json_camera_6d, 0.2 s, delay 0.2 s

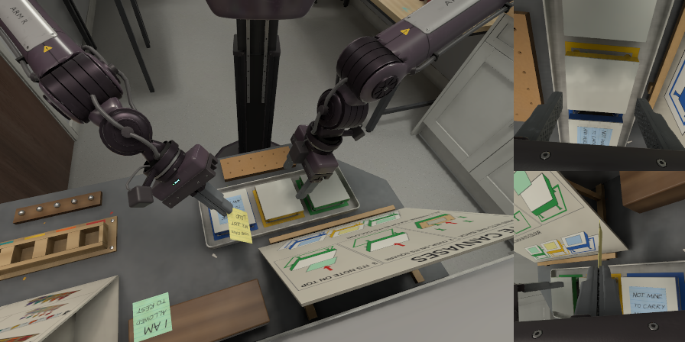R -60 68 480, 65 61 46, -76 53 38, 0. L 89 18 599, -27 60 75, 27 80 -54, 76. Base. Camera 1415, 2 -56 -83
{"right": {"position": [-0.060, 0.068, 0.480], "rotation": [0.012, 0.592, -0.806, -0.762, 0.527, 0.376], "gripper": 0.000}, "left": {"position": [0.089, 0.018, 0.599], "rotation": [0.922, -0.060, 0.382, 0.274, 0.798, -0.536], "gripper": 0.076}, "base": [0.000, 0.000, 0.000]}

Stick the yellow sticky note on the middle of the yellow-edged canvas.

{"right": {"position": [-0.023, 0.015, 0.544], "rotation": [0.006, 0.596, -0.803, -0.757, 0.527, 0.386], "gripper": 0.000}, "left": {"position": [0.113, 0.014, 0.603], "rotation": [0.923, -0.060, 0.381, 0.273, 0.799, -0.536], "gripper": 0.090}, "base": [0.000, 0.000, 0.000]}
